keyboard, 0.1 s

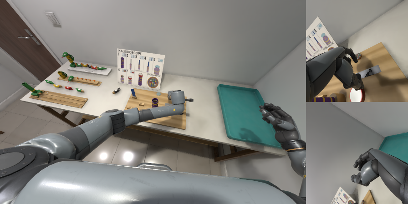R 483 374 233, -64 -14 75, 74 14 66, 24, tips 17 27 123, 25 67 124, 6 67 124, -13 40 67. L 153 631 463, 2 100 2, 3 2 -100, 22, tips 17 -19 107, 26 -73 109, 6 -44 75, -13 -40 66. Base. Head 5 54. Camera 706, 0 81 59, 100 0 0

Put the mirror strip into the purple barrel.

L> f6 x1
